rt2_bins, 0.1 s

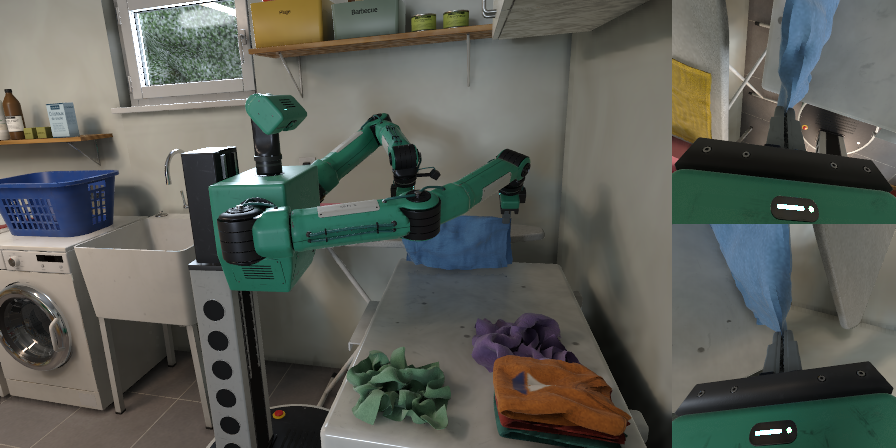R 702 241 172, 2 51 -86, 3 86 51, 2. L 405 251 174, 0 28 -96, -2 -96 -28, 2. Base. Camera 509 -1176 551, -22 94 -26, 98 21 -6

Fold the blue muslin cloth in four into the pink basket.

0 128 122 124 130 128 128 252 128 122 124 134 128 128 252 128 128 128
